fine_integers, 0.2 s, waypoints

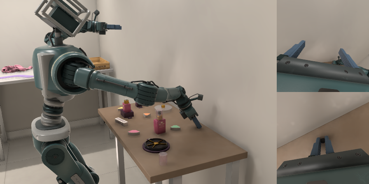R 639 -272 16, 50 -14 -86, -27 -96 0, 15. L 403 204 501, 91 -40 -7, -40 -91 11, 110. Base. Camera -140 -1397 595, 36 89 -28, 92 -39 -4
63858,-27212,1615,29326,-4017,8138,1451,40256,20384,50114,20440,-3150,18620,11000,0,0,0

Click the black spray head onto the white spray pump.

63845,-27123,2314,29365,-4181,8035,0,40254,20379,50114,20441,-3150,18620,11000,-3,28,-1
